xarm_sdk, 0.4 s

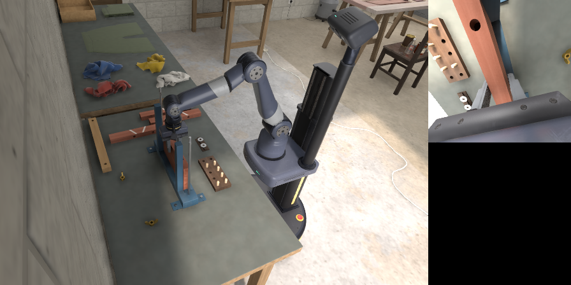R 559 -47 916, 0 0 -100, 100 1 0, 36. Base. Camera 841 846 1789, -35 -66 -67, -91 41 7
arm.set_servo_cartesian([558.8, -47.0, 915.8, -180.0, 0.3, 90.5])
arm.set_gripper_position(276)
base.move(0.0, 0.0, 0.0)

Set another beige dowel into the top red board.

arm.set_servo_cartesian([558.5, -46.7, 923.6, -180.1, 0.3, 90.5])
base.move(0.0, -0.1, 0.0)
